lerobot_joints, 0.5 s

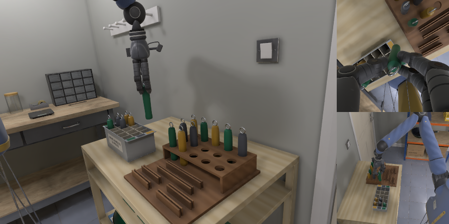R joints -18 126 20 124 -64 26 -80, 589 -458 302, 5 4 -100, -73 -68 -6, 14, tips 0 -19 176, 15 17 178, -15 19 178. Torso joints 708. Base. Camera 67 -1084 432, 68 67 -28, 68 -73 -10
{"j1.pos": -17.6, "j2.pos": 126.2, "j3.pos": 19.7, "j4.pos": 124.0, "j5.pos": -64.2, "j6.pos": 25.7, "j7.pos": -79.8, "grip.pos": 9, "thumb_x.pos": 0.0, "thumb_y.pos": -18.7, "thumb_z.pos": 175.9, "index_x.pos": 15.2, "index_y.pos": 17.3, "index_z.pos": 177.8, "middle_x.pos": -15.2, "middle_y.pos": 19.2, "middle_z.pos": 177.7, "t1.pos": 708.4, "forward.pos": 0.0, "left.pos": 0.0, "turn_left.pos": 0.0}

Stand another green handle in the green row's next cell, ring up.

{"j1.pos": -26.4, "j2.pos": 130.8, "j3.pos": 31.1, "j4.pos": 133.5, "j5.pos": -58.7, "j6.pos": 21.9, "j7.pos": -62.2, "grip.pos": 0, "thumb_x.pos": 0.0, "thumb_y.pos": -5.5, "thumb_z.pos": 170.7, "index_x.pos": 15.2, "index_y.pos": 6.0, "index_z.pos": 173.6, "middle_x.pos": -15.2, "middle_y.pos": 7.6, "middle_z.pos": 173.5, "t1.pos": 708.9, "forward.pos": 0.0, "left.pos": 0.1, "turn_left.pos": 0.0}
